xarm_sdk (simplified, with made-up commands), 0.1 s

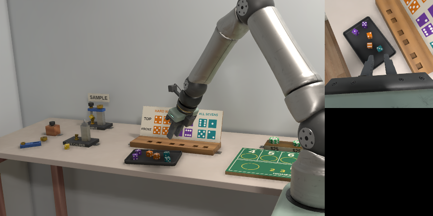R 572 -333 904, 48 -22 -85, -36 -93 3, 25. Base. Camera -42 1052 1374, 41 -88 -24, -91 -41 -5
arm.set_servo_cartesian([571.6, -332.6, 903.5, 177.8, -32.0, -20.1])
arm.set_gripper_position(193)
base.move(0.0, 0.0, 0.0)

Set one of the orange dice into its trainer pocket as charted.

arm.set_servo_cartesian([607.7, -328.0, 876.9, 179.0, -35.1, -22.1])
base.move(-0.1, 0.0, 0.0)
